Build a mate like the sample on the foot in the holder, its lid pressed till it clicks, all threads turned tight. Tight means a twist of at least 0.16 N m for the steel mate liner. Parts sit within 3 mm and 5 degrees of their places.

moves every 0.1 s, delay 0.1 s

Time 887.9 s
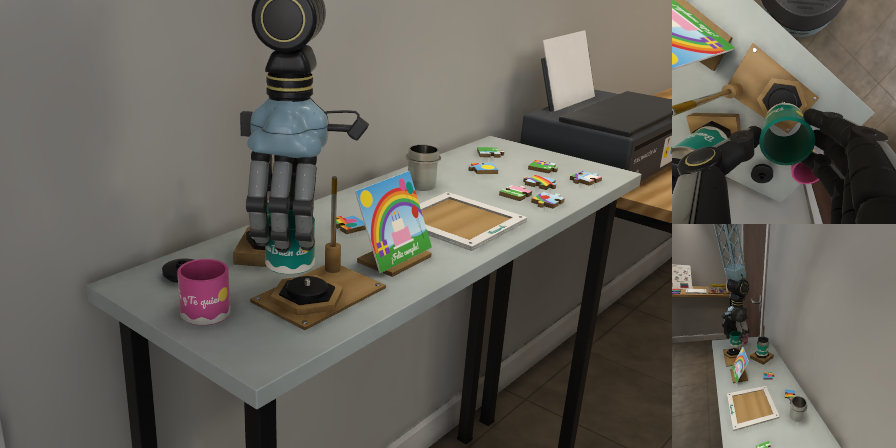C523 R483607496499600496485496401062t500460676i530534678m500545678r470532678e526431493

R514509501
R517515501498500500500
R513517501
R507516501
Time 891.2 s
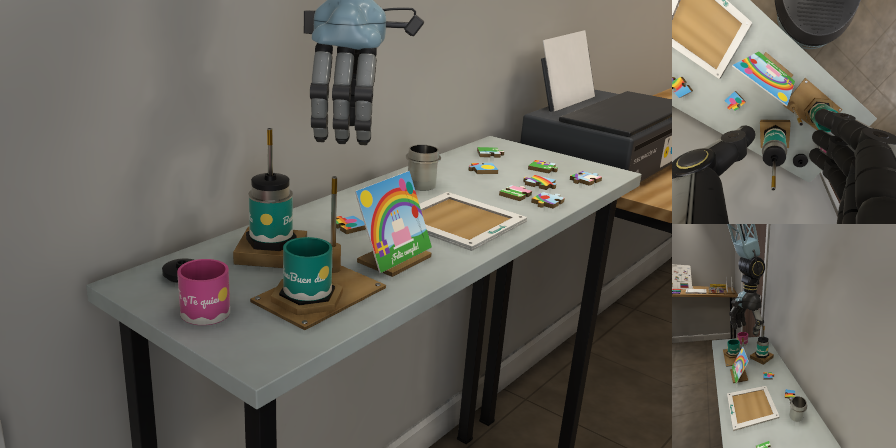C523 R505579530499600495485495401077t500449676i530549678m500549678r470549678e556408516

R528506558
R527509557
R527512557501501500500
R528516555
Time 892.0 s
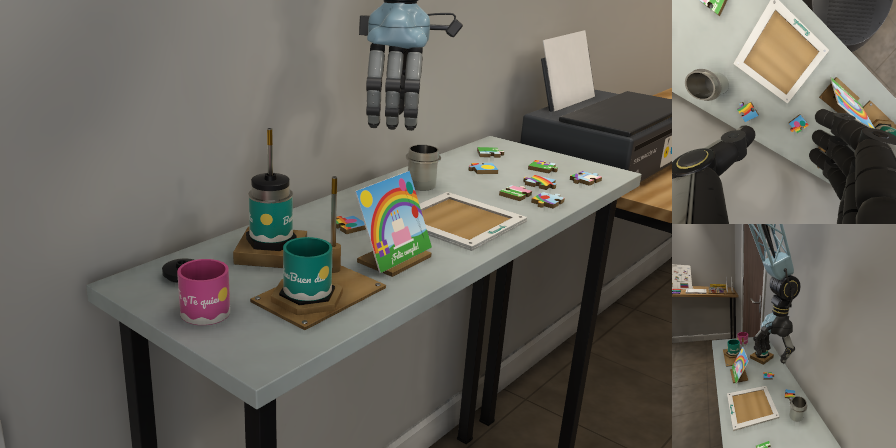C523 R526589577499600495485495401077t500449676i530549678m500549678r470549678e578423542

R526524553
R527524553
R524522550
R521520543502500500500
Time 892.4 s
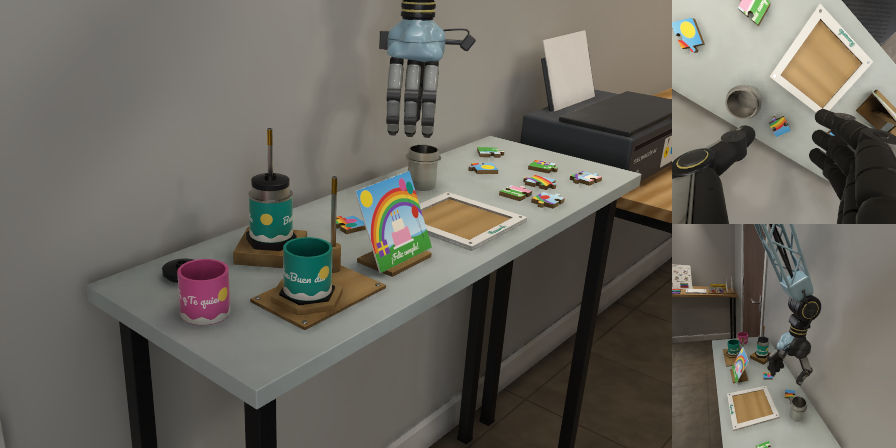C523 R536598599500600495485495401077t500449676i530549678m500549678r470549678e587438552

R515515533
R511510522
R505504511
hold
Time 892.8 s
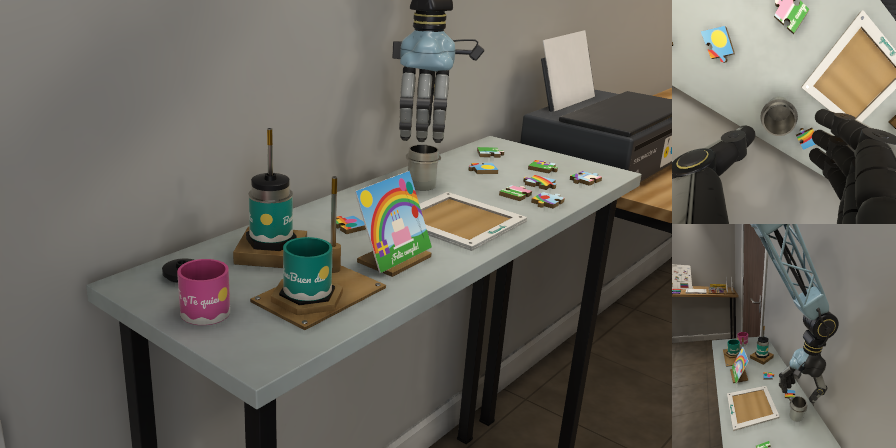C523 R543605614500600496485496401077t500449676i530549678m500549678r470549678e592449557

R500499500
hold
R500501500
R500508500
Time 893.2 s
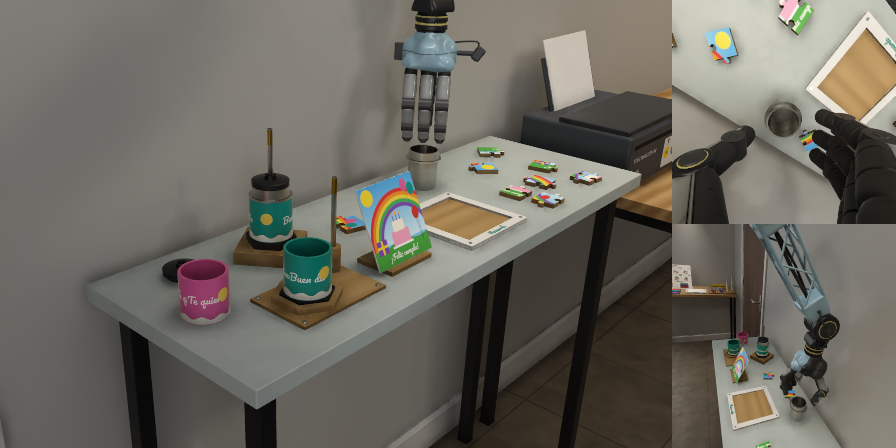C523 R543605615500600496485496401077t500449676i530549678m500549678r470549678e592450558

R500517499
R501523499
R501524499t500502500i500498500m500498500r500498500
R500519499i500499500m500499500r500499500
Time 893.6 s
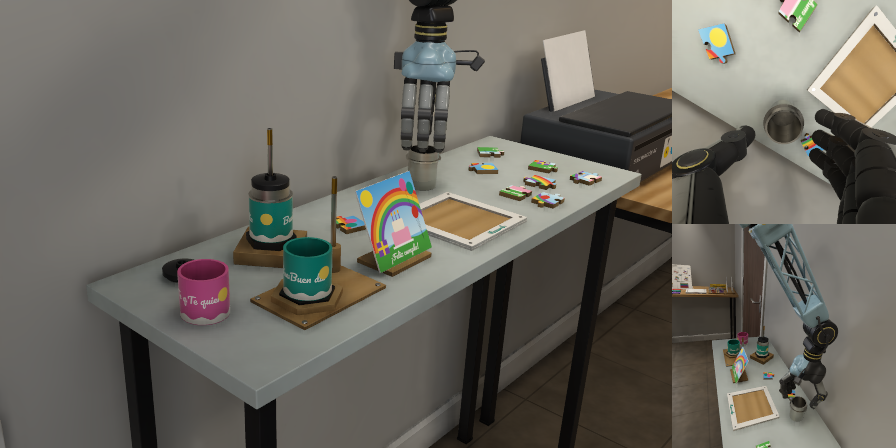C523 R543611615500600496485496401077t500449676i530549678m500549678r470549678e591455558

R500513499t500505499i500497499m500497499r500497500
R499506499t500502500i500498500m500498500r500498500
R500502500t500504500i500497500m500497500r500497500
Rt500500501i500499500m500499500r500499500
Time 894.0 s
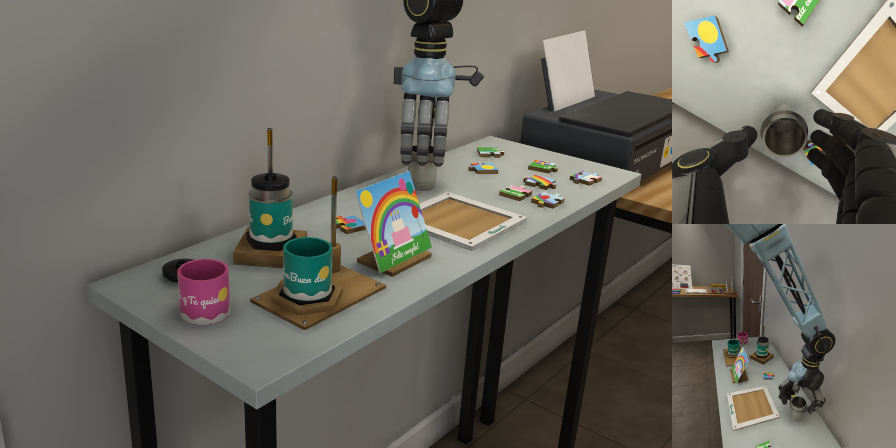C523 R544617615500600496485496401072t500451676i530547678m500547678r470547678e591460559

hold
Rt500502500i500498500m500498500r500498500
Rt500506500i500495500m500495500r500495500
Rt500509499i500492500m500492500r500492500
Rt500511500i500490500m500489500r500490500
Rt500512500i500489500m500488500r500489500
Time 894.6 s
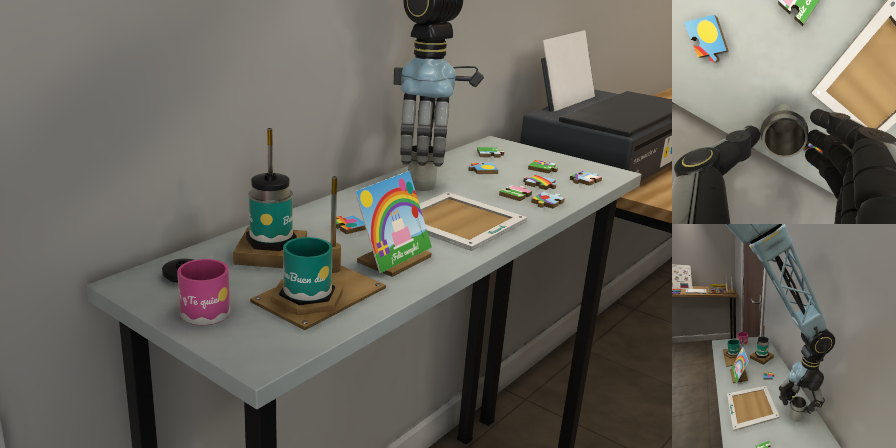C523 R544617615500600496485496401064t500455676i530543678m500543678r470543678e591460559

Rt500499500i500488500m500500499r500488500
Ri500488500m500501499r500488500
Rt500502499i500493500m500498499r500493500
Rt500508499i500502500m500495500r500502500
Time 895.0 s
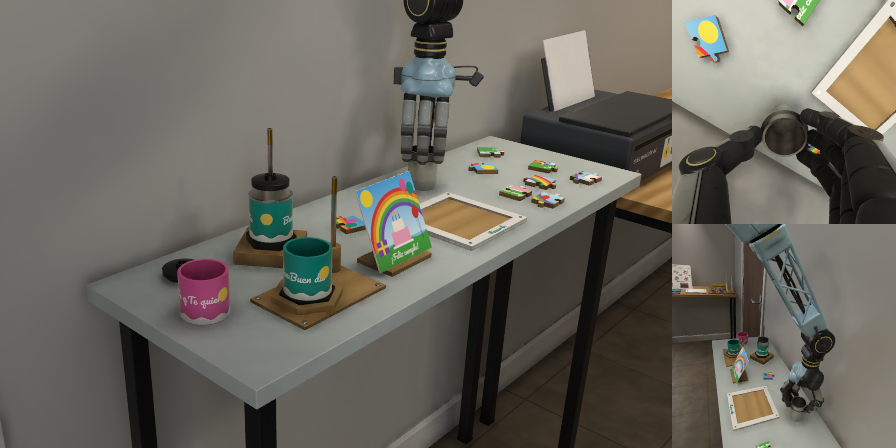C523 R544617615500600497485497401057t500459676i530528678m500540678r470528678e591460559

Rt500509499
R500498499i500502499m500495499r500502499
R499489499500499501500m500493499
R498478497500496501500m500492499
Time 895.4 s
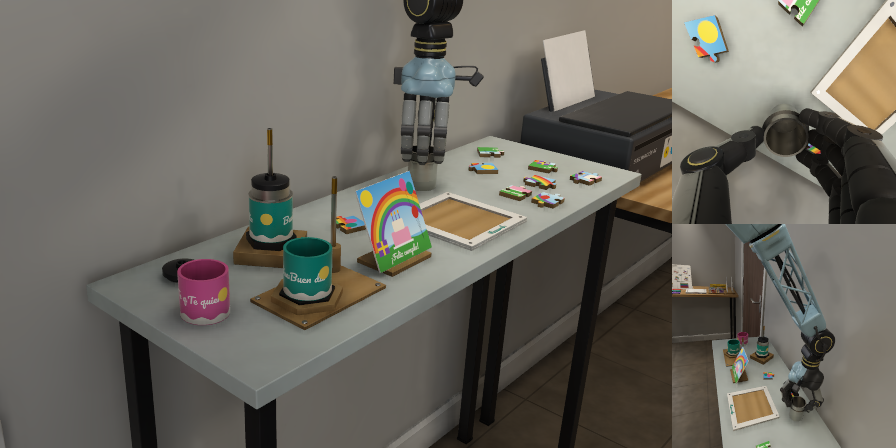C523 R544617614500600496485496401054t500463676i530529678m500540679r470529678e591459559

R494470488500492500500t500506499i500499500
R490469477500489500500
R483471464500487500500t500508498m500491498r500499500
R479472455500486500500t500509498i500498499m500490498
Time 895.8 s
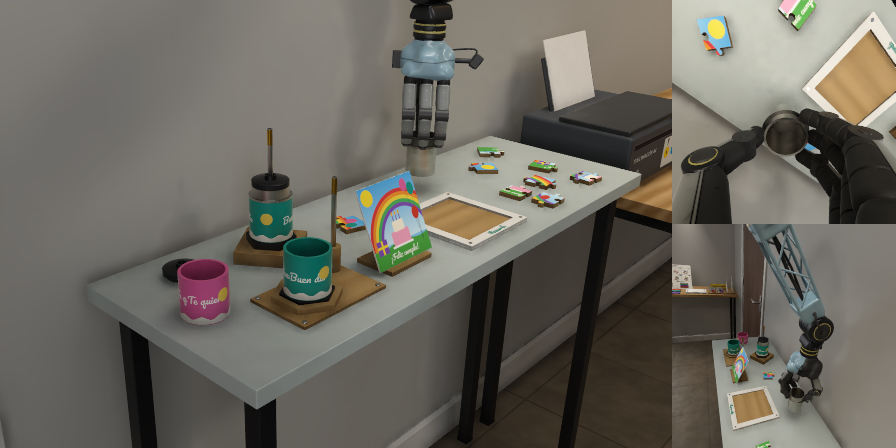C523 R542608611499600497492497400054t500463676i530528677m500540679r470528677e591449557

R475472449499485499500
R474472447499484499500t500510498i500497499m500489498r500498500
R474472447499484500500
R475472447499484500500t500511497i500496499m500488498r500497499
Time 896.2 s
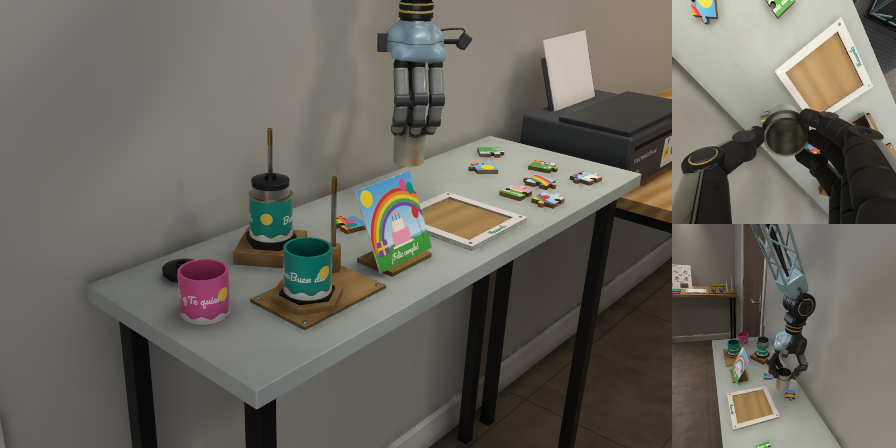C523 R532596590500600497515497401053t500463676i530528677m500540678r470528677e585433550

R476471447499484500500t500512497i500495499
R474471447499484500500
R474472447500484499500
R475472447500484499500
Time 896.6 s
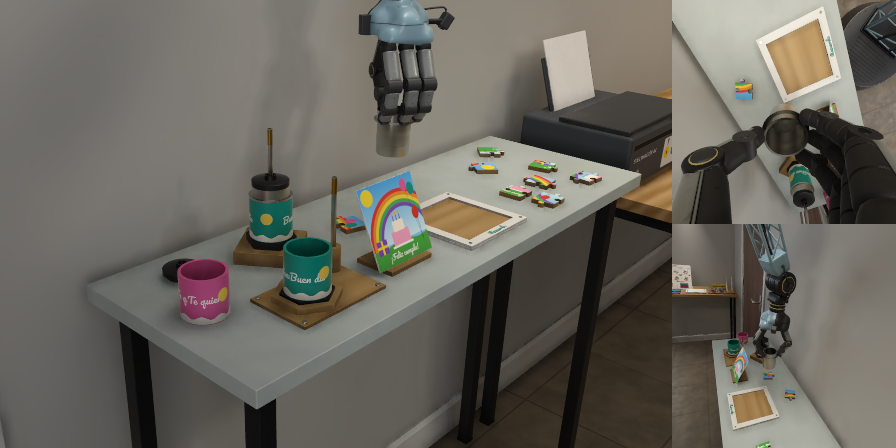C523 R524586571500600497535497406053t500464676i530528677m500540678r470528677e579419540

R475472446499484500500e484473473
R475472447499484500500e486475474
R475473447499484500500
R474477446499483499500
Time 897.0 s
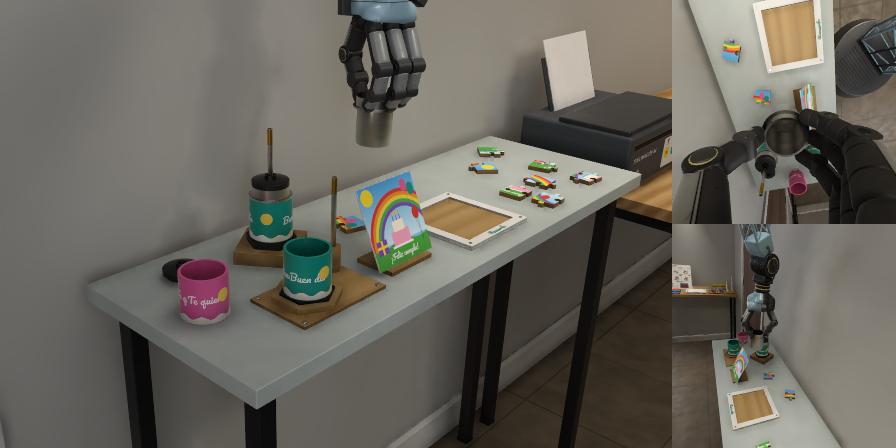C523 R513573546501600497557497418053t500464676i530528677m500540679r470528677e573407529

R473485444499482500500
R472496443500482500500
R474511444500482500500
R474523447499482500500
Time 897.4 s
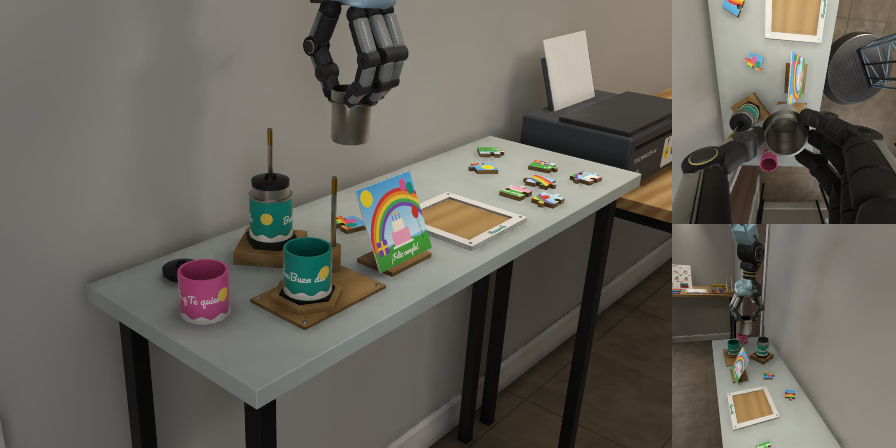C523 R503566523502600498576497435053t500464676i530528677m500540679r470528677e566402519

R477534451499483500500
R479540456500484500500
R481540460500485500500
R483536464500486500500
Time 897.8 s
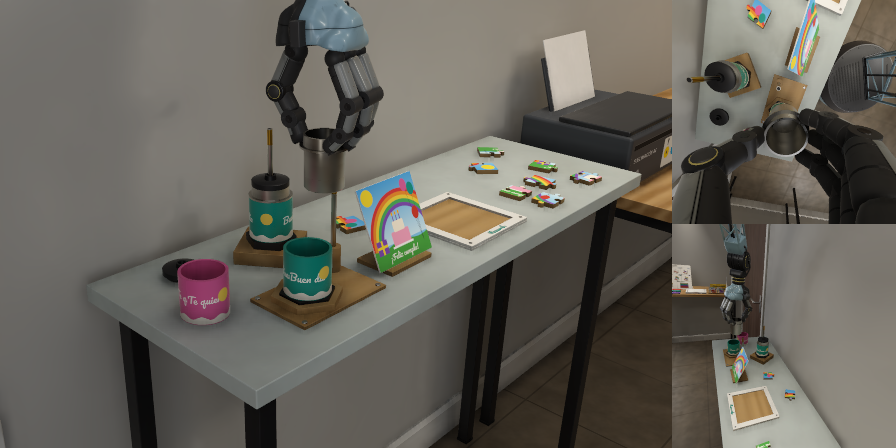C523 R493579502503600498589496456053t500464676i530528677m500540679r470528677e550411512

R488527473500490500500
R492518482500493501500m500487497r500496499
R496508491
hold
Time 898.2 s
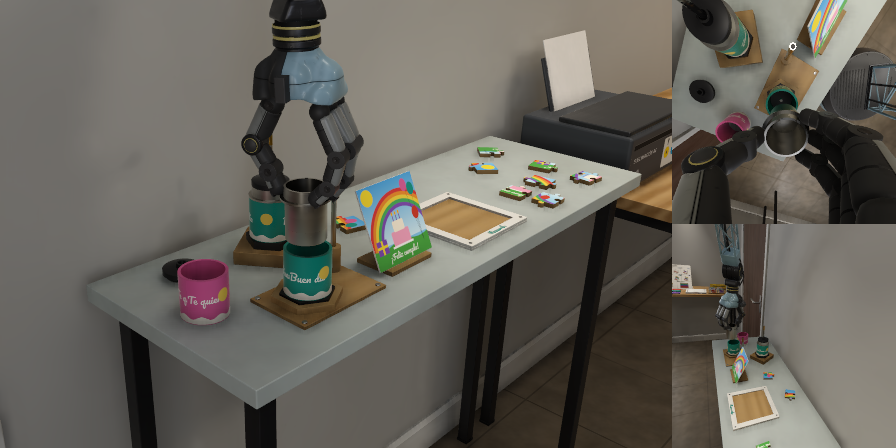C523 R488591491504600499595496470053t500464676i530528677m500540678r470528677e539421506

hold
hold
R501501508
R502503514500500499500
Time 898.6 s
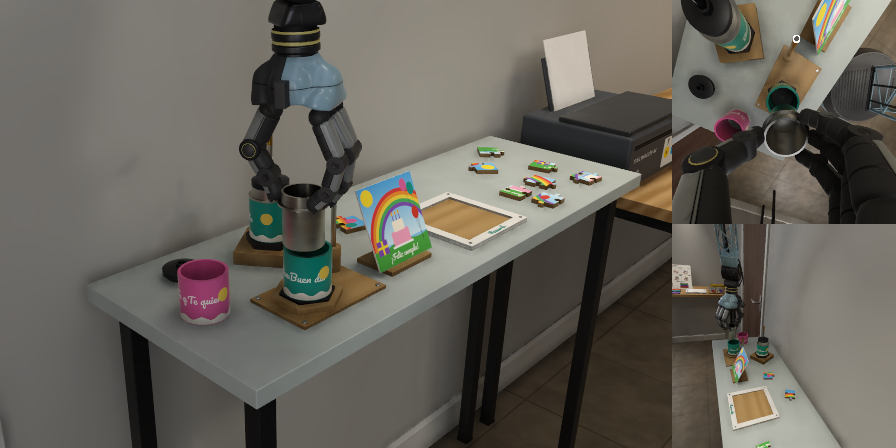C523 R488592490503600499596496471052t500464676i530528677m500540678r470527677e538421506

R503505517
R502506513
R501507508
R500508502
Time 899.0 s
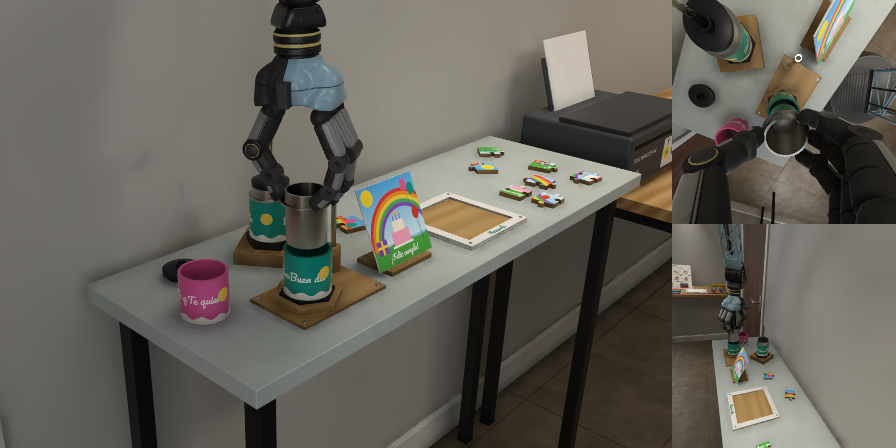C523 R488593495504600499596495471052t500464676i530528677m500540678r470527677e540423510

R500510500
R500513500
R500517500
R500521500
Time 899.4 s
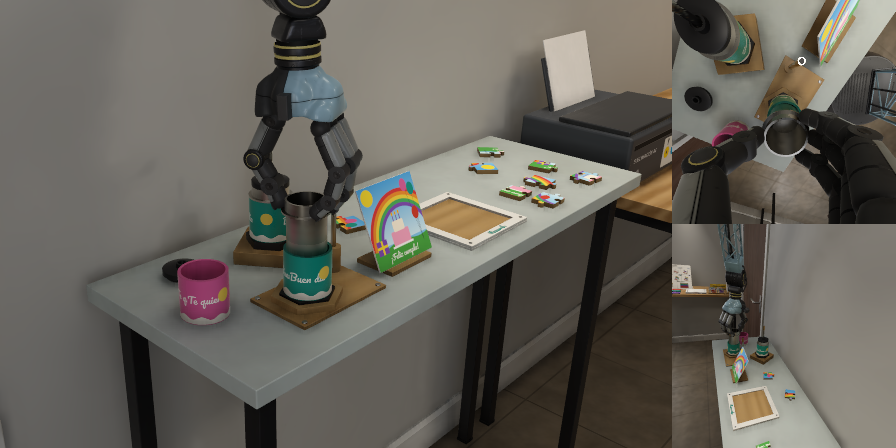C523 R488598496504600499596495471052t500464676i530528677m500540678r470527677e538427510

R500522500
R500521499
R500515500
R500511500
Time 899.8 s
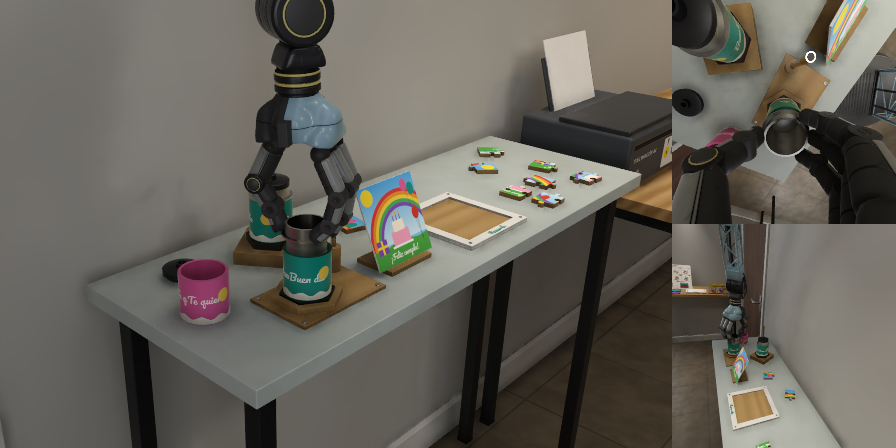C523 R488607496504600498596495471052t500464676i530528677m500540678r470527677e535434510

R500505500
hold
hold
hold
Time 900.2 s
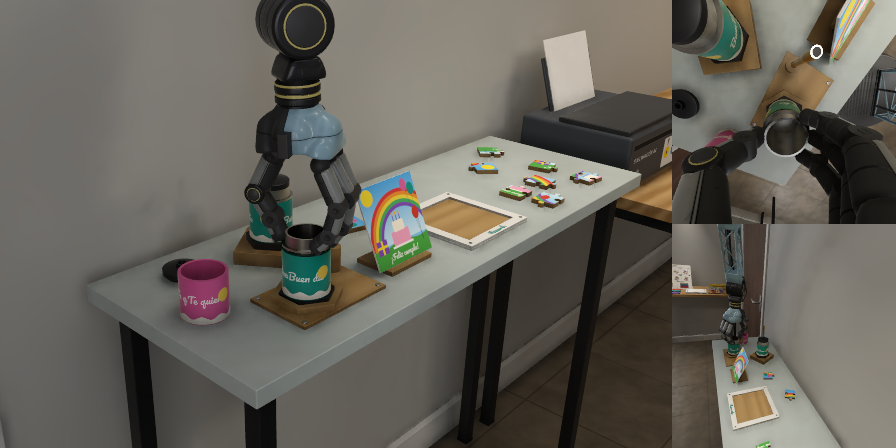C523 R488609496504600499596496471052t500464676i530528677m500540678r470528677e534436509

R500501501500510500500
R500501501500522500500
R500501502500539500500
R501501502500553500500e491494483
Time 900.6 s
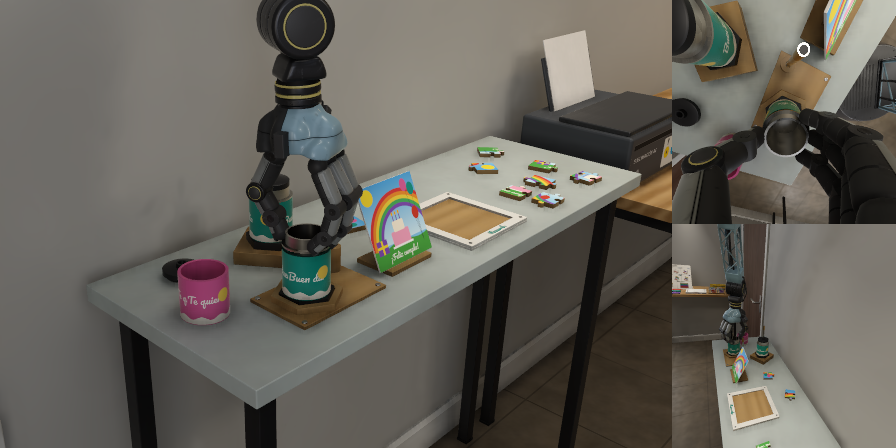C523 R488609496504600498593496463052t500464676i530528677m500540678r470528677e533435508

R501501502500561500500
R501501502500563500500
R501501502500563500500
R501501502500563500500
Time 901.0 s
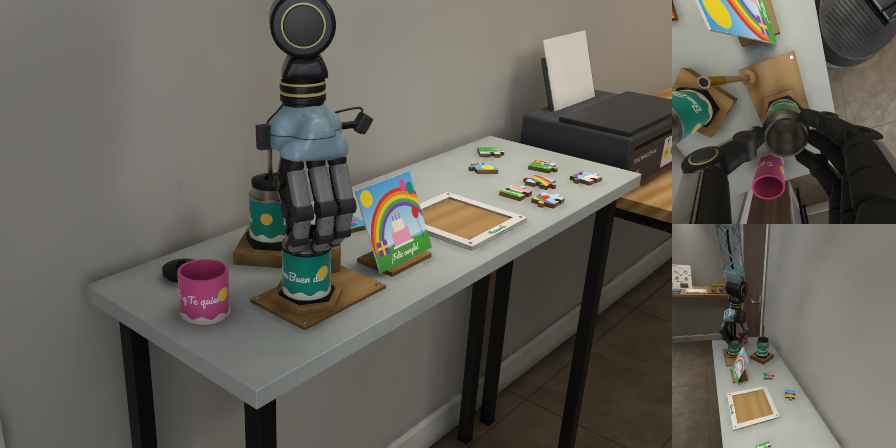C523 R489609496501600496534495406052t500464676i530528677m500540678r470528677e530432501

R501501501500563500500
R502501501501563500500
R501501500501563500500
R501501500501563500500
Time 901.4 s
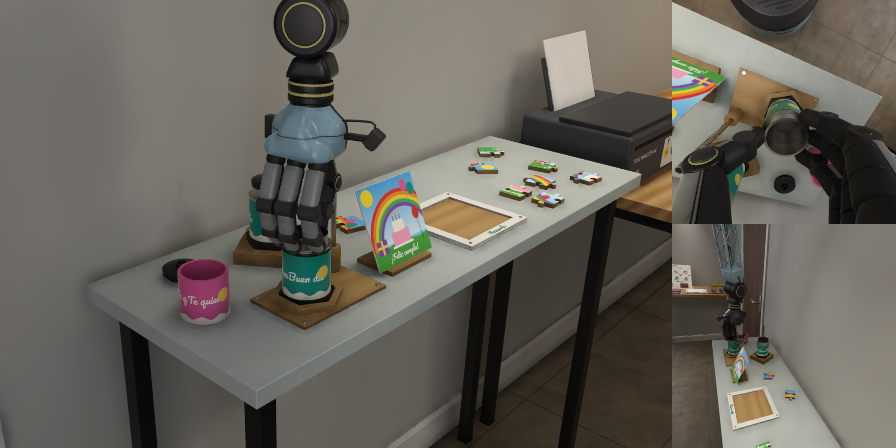C523 R490609497498600496449495414052t500464676i530528677m500540678r470528677e526430493

R501501499500564500500
R501502499500564500500
R500501499501563500500e487501469
R500501499501563500500
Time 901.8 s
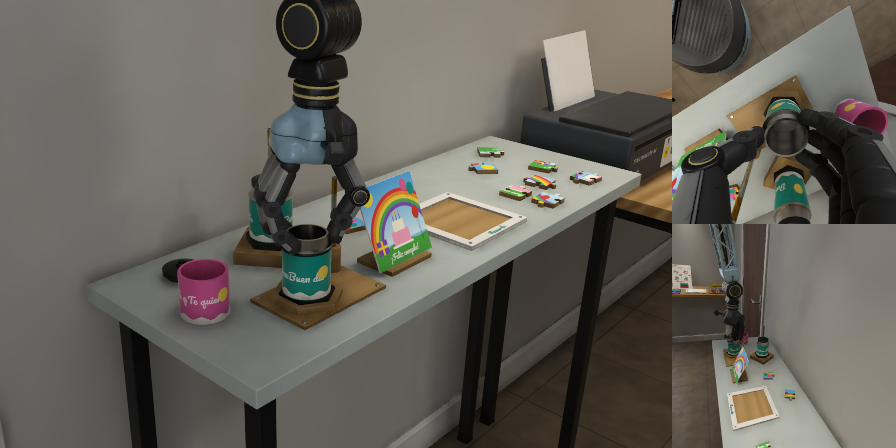C523 R490609496496600499401496486052t500464676i530528677m500540678r470527677e523429484

R499502499501563500500
R499501499501562500500e486506460
R499501499501560500500
R498501499501558500500
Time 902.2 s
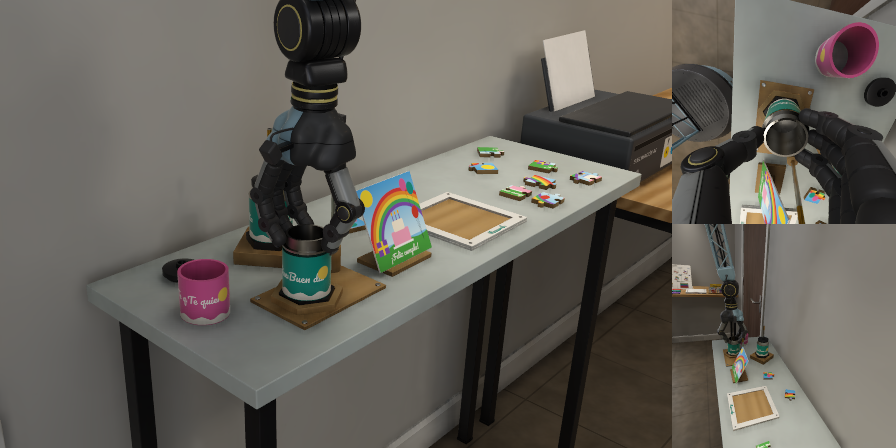C523 R490609495497600503426496568052t500464676i530528677m500540678r470527677e518430469

R498501500501554500500
R498501500501551500500e488515455
R498501500501548500500
R498501501501547500500
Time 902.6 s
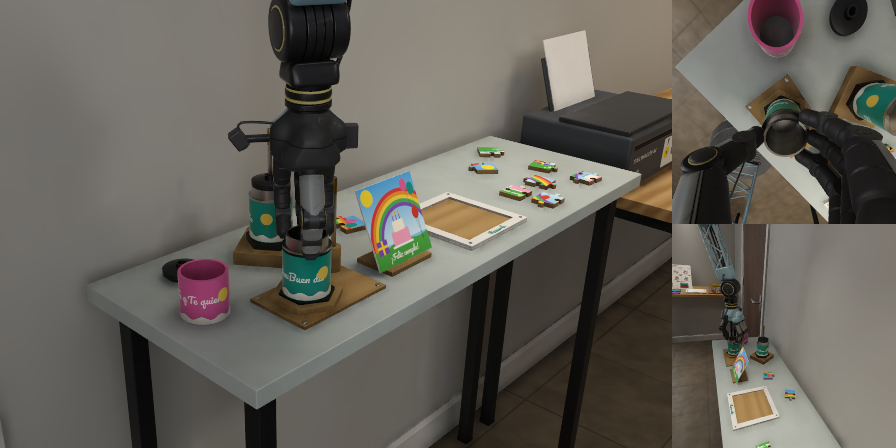C523 R490610495500600504486496599052t500464676i530528677m500539678r470527677e513435452

R498501501501546500500
R497501501501546500500e494519468
R498501501501545500500
R498501501501544500500e496519474
